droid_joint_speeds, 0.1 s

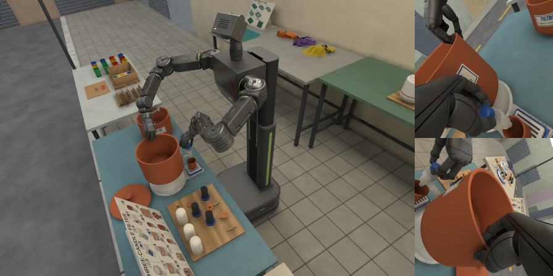R joints 90 32 -105 83 114 -38 -61, 580 -48 983, 29 2 -96, -6 100 0, 0, tips 13 31 103, 19 44 105, 5 43 105, -8 34 48, -18 34 44. L joints 81 33 -113 128 27 -73 95, 406 41 916, 0 1 -100, -96 29 0, 15, tips 13 -25 104, 20 -52 105, 5 -55 105, -9 -36 47, -18 -35 43. Torso joints 782. Base. Camera 632 1046 1858, -25 -71 -66, -90 42 -11

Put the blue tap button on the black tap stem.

[0.00, 0.00, 0.00, 0.00, 0.00, 0.00, 0.00, 1.00, 0.000, 0.000, 0.000, 0.000, 0.000, 0.000, 0.000, 0.000, 0.000, 0.000, 0.000, 0.000, 0.000, 0.000, 0.000, 0.00, 0.00, 0.02, 0.01, 0.01, -0.04, 0.02, 0.99, 0.001, 0.030, 0.010, 0.000, 0.000, 0.000, 0.000, -0.026, 0.012, 0.000, 0.000, 0.000, 0.000, 0.000, 0.000, 0.000, 0.000, 0.000, 0.00]
